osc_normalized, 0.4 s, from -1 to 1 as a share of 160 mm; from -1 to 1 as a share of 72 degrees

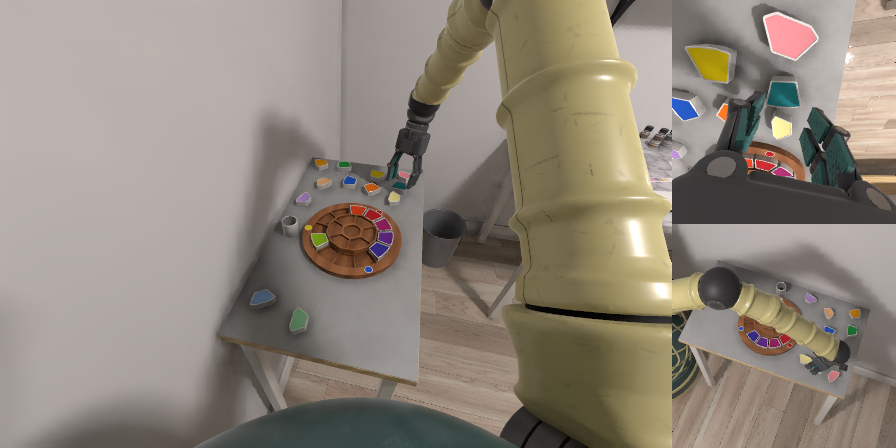R 795 -455 60, -15 21 -97, -82 -58 0, 57. Base. Camera 127 -25 608, 68 -22 -70, -30 -95 0

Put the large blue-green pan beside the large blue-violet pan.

[0.004, 0.005, -0.007, 0.003, 0.004, 0.001, -0.02, 0.000, 0.000, 0.000]
